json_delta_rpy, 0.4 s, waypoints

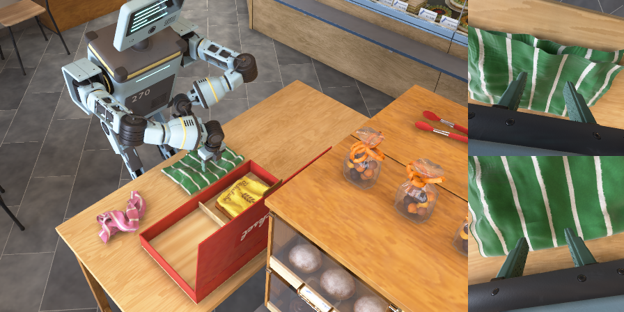R 493 1 71, -18 -1 -98, 2 100 -1, 56. L 355 31 70, 30 -1 -96, 3 100 0, 56. Base. Camera 1579 -834 1433, -54 48 -69, 68 73 -2

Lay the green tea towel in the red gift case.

{"right": {"position": {"x": -2.4, "y": 12.7, "z": -53.6}, "rotation": {"roll": 0.0, "pitch": -0.2, "yaw": 0.0}}, "left": {"position": {"x": 1.8, "y": -12.9, "z": -50.9}, "rotation": {"roll": -0.1, "pitch": 0.0, "yaw": 0.4}}, "base": {"forward": 0.1, "left": 0.0, "turn_left": 0.0}}
